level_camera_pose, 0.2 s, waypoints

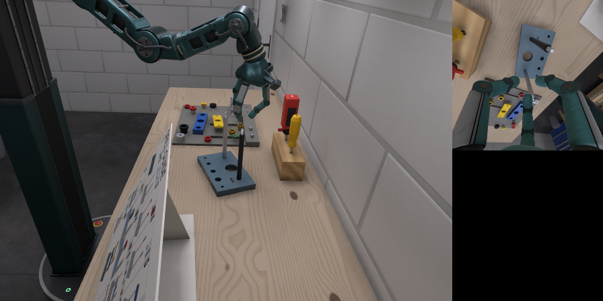R 62 342 808, -19 98 0, -98 -19 -4, 33, tips 0 -25 152, 21 12 153, -22 12 152. Base. Camera 547, 2 51 86, 100 -4 0
R516586452481598500402481496033t500500500i500500500m500500500 B500500500

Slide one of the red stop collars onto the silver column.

R511594478494600496406493466034
